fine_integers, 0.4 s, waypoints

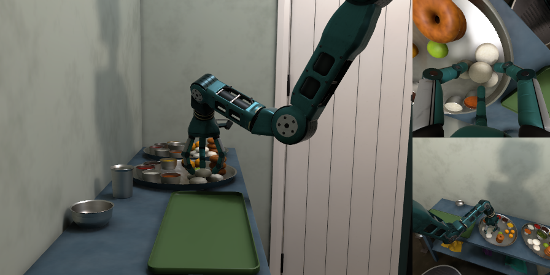R 445 -268 48, 0 0 -100, -15 99 0, 58, tips 0 -38 153, 31 18 153, -33 19 153. Base. Camera 343 953 323, 8 -99 -15, -100 -8 1
44454,-26770,4784,2409,-31304,68,5802,0,-3804,15262,3118,1800,15282,-3282,1895,15318,0,0,0

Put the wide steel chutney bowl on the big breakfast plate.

46020,-21740,7651,3409,-31235,10,10248,0,-5948,15256,5202,2995,15282,-5194,2948,15220,-20,0,-1
